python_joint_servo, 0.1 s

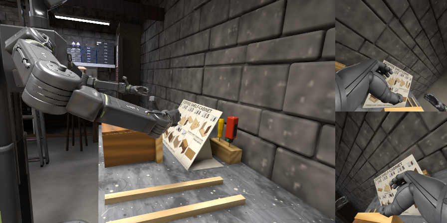R joints 42 65 -66 86 6 36 142, 543 -229 254, -1 99 -12, 100 1 6, 55, tips 12 6 104, 18 73 105, 3 73 106, -11 74 102, -23 75 92. L joints 24 64 -35 96 157 -31 -11, 535 227 305, 2 -99 -12, -100 -1 -6, 55, tips 13 -6 105, 18 -73 105, 4 -73 105, -10 -73 102, -23 -76 92. Torso joints 795. Base. Camera 285 -950 406, 34 92 -19, 94 -33 5
right.servo_j([0.740, 1.127, -1.145, 1.507, 0.103, 0.631, 2.475])
right.gripper.move(0.055)
right.move_thumb(0.012, 0.006, 0.104)
right.move_index(0.018, 0.073, 0.105)
right.move_middle(0.003, 0.073, 0.106)
right.move_ring(-0.011, 0.074, 0.102)
right.move_little(-0.023, 0.075, 0.092)
left.servo_j([0.419, 1.116, -0.608, 1.683, 2.744, -0.543, -0.198])
left.gripper.move(0.055)
left.move_thumb(0.013, -0.006, 0.105)
left.move_index(0.018, -0.073, 0.105)
left.move_middle(0.004, -0.073, 0.105)
left.move_ring(-0.010, -0.073, 0.102)
left.move_little(-0.023, -0.076, 0.092)
torso.move(0.795)
base.move(0.000, 0.000, 0.000)

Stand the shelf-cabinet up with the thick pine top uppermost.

right.servo_j([0.735, 1.122, -1.142, 1.500, 0.100, 0.634, 2.473])
right.move_ring(-0.010, 0.074, 0.102)
left.servo_j([0.413, 1.116, -0.607, 1.681, 2.749, -0.545, -0.207])
left.gripper.move(0.054)
left.move_middle(0.003, -0.073, 0.105)
torso.move(0.772)
